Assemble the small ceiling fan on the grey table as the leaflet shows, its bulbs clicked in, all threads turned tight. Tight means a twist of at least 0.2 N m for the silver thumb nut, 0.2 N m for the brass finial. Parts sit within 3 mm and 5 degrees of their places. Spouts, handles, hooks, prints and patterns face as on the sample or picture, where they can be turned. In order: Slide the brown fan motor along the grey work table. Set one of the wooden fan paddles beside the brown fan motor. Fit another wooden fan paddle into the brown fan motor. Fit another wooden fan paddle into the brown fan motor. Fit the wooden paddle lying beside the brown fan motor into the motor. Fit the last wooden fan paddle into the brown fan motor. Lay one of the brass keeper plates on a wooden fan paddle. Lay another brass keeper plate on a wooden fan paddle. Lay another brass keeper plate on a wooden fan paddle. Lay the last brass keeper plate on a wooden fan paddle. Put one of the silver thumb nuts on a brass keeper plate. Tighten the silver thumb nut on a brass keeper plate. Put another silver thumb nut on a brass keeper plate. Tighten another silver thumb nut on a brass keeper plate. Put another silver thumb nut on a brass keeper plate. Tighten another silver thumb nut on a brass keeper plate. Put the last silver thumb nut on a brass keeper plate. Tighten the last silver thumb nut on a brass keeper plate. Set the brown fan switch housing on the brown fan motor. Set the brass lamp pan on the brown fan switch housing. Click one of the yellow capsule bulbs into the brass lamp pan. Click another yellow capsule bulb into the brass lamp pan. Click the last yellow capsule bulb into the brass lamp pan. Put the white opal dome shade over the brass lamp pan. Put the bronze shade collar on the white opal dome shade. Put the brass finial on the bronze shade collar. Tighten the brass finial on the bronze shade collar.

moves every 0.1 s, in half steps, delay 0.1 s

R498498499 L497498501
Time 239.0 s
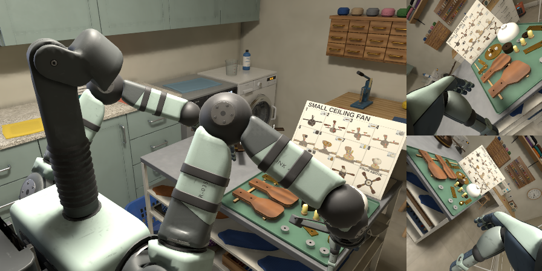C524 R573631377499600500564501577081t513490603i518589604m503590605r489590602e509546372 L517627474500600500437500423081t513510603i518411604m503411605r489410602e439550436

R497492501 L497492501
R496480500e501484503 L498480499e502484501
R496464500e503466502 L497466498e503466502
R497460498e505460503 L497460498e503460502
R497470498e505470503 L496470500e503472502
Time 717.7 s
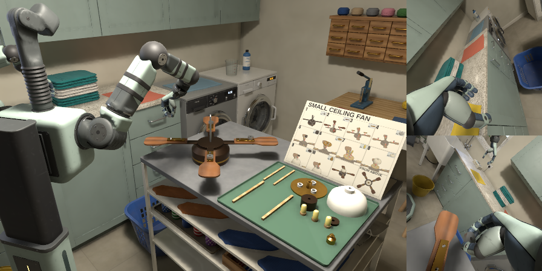C524 R459620573499600500414499551019t513523604i518554605m504554606r489549602e459543505 L314606598500600500489500401048t513491604i517430606m504430605r490429603e262562533

R499532497
R499552497
R501562498
R501558498
R499544497500498500500
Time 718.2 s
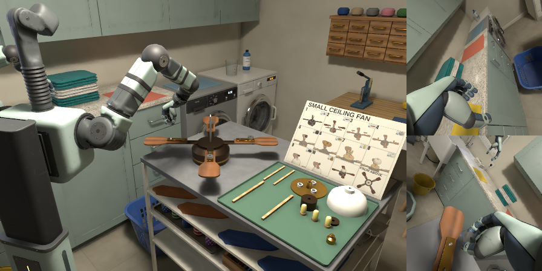C524 R459631573499600500414499551019t513523604i518554605m504554606r489549602e460546509 L314606598500600500489500401048t513491604i517430606m504430605r490429603e262562533

R500522496t500513496m500493497
hold
R499498497
hold
R498502499
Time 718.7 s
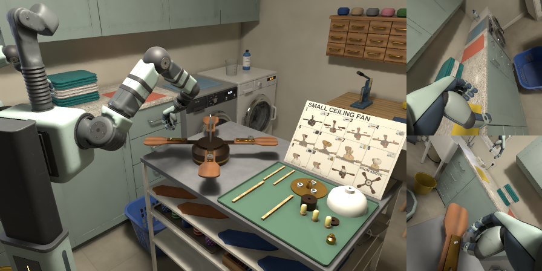C524 R459636572499600500414499551019t513522604i518554605m503554606r489549602e461548512 L314606598500600500489500401048t513491604i517430606m504430605r490429603e262562533

R498520499503500499500
R497538498506500499500
R497542498506500499500
R497538498504500500500
R497530498
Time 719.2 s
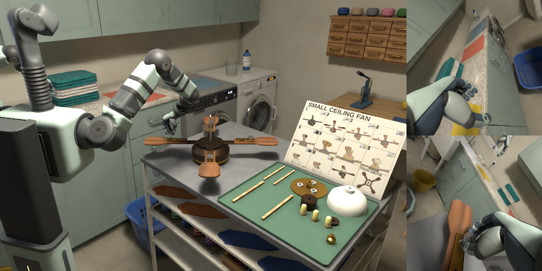C524 R459643573499600503414498551019t513522604i518554605m503554606r489549602e461551514 L314606598500600500489500401048t513491604i517430606m504430605r490429603e262562533

R499524497
R499514497
hold
hold
hold
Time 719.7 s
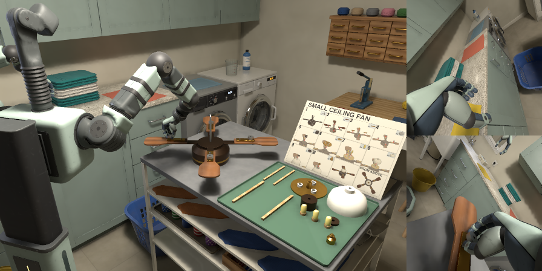C524 R458648573499600504414497551015t513525603i518552605m503554605r489549602e462553517 L314606598500600500490500401048t513491604i517430606m504430605r490429603e262562533

hold
hold
R502498497
Rt499510498i499493498m500493497r500499500
hold
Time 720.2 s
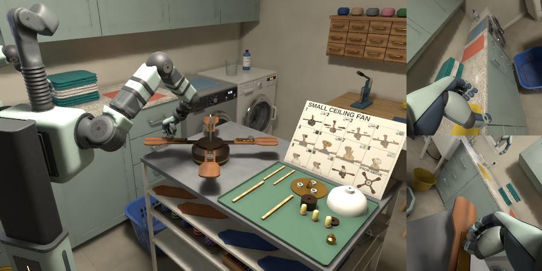C524 R458648573499600504414497551015t513526603i518552605m503554605r489549602e462553517 L314606598500600500489500401048t513491604i517430606m504430605r490429603e262562533

R502498497
hold
hold
R502500501497500498500t499508498i500494498m501493498
R501500503492508497500t499507498
